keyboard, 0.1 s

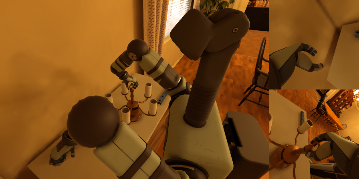R -33 583 800, 0 100 -1, 95 1 32, 31, tips 13 17 104, 20 60 105, 5 61 105, -9 36 48. L -288 552 286, 0 100 -1, 87 1 49, 38, tips 13 -14 104, 20 -64 105, 5 -65 105, -8 -34 55. Base. Camera 1642, -1 60 80, 100 2 0

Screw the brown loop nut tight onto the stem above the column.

R> q11 z14 thumb 1 2 0 index 0 1 -1 ring 0 0 2 L> x1
